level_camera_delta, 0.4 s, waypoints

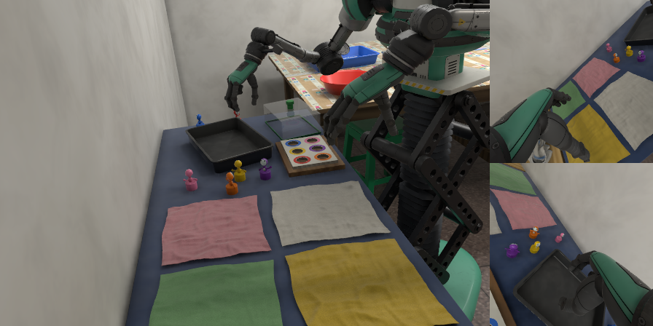R -49 425 1289, 0 100 1, -84 0 -54, 54, tips 15 13 124, 24 82 125, 6 81 125, -10 40 66, -22 39 60. L 186 323 734, 0 100 1, 100 1 -6, 96, tips 15 12 123, 21 -106 124, 4 -106 125, -13 -107 122, -28 -104 102. Base. Camera 608, -5 44 90, 99 11 0

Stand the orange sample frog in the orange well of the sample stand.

R461522349500497499501t500499500m500499501r500500500l500500500 L500500500500500500500
